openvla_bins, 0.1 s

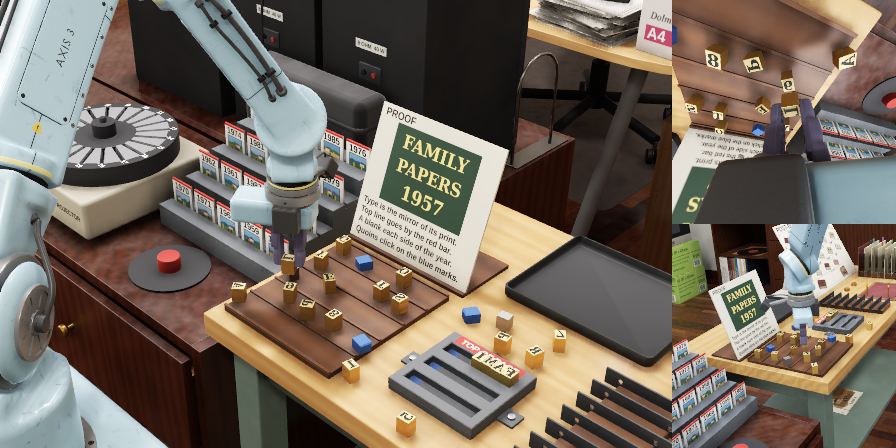R -52 41 1270, 1 84 54, -97 -12 20, 16. Base. Camera 769, -1 -85 -53

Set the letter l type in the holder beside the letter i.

145 133 119 128 111 117 36 128 128 128
